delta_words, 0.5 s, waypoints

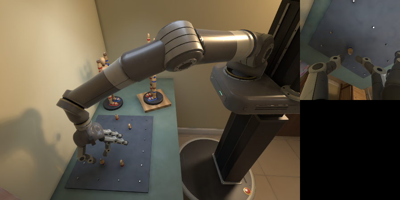R -250 608 367, 11 98 -14, 80 -1 60, 30, tips 0 -28 176, 30 125 156, 0 26 178, -30 125 157. Base. Camera 692, -2 63 78, 100 4 0

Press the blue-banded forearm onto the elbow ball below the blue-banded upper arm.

R right 1 down 20 away 2 tipaway 0 open 1t500499500i500500499m500500500r500499501 B500500501
